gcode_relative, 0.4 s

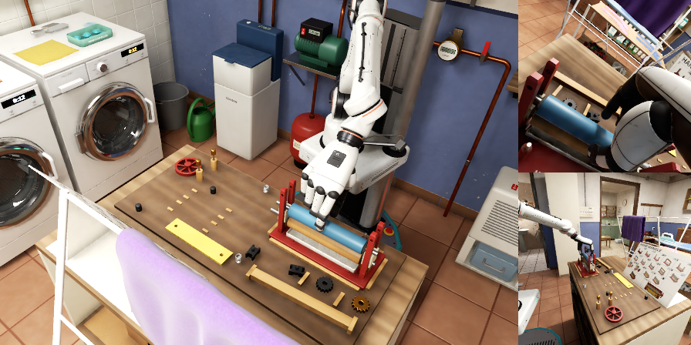R 547 341 140, 10 2 -99, 97 22 10, 30, tips 21 31 176, 21 103 178, 9 62 105, -14 57 94, -31 55 84. Base. Camera 1182 786 909, -51 -57 -64, -76 65 2

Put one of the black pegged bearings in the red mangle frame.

G91 G1 X50.8 Y3.9 Z20.2 A-7.7 B0.9 C10.5 S29.4
